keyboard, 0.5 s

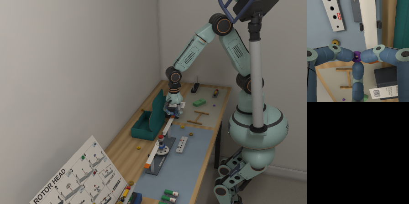R 73 885 1440, 1 100 0, -51 0 86, 12, tips 0 -16 132, 11 7 132, -12 7 132. Base. Camera 1040, -3 48 88, 100 6 0

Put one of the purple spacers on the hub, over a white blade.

> a54 s99 q10 x12 middle 1 -1 -1
